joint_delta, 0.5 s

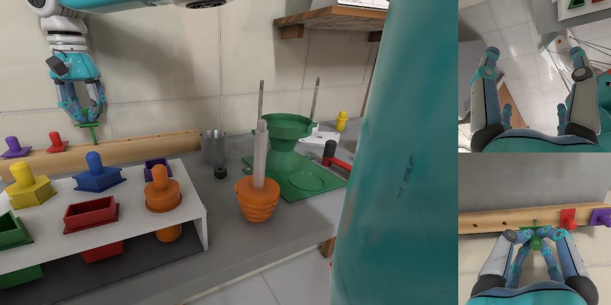R joints 87 36 -79 38 96 -85 12, 637 -280 117, 0 1 -100, 99 13 1, 10, tips 0 -10 123, 13 0 122, 0 13 123, -10 0 123. L joints 99 50 -55 104 -69 108 -10, 395 139 329, 0 0 -100, 0 -100 0, 126, tips 0 73 123, 73 0 123, 0 -73 123, -73 0 123. Torso joints 398. Base. Head -56 25. Camera 129 -77 242, 50 -75 -43, -83 -56 0

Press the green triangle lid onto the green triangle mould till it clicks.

R519508506502503477501490t500518488i475500483m500473482r525500483 L499500500500500500500500 B500500500
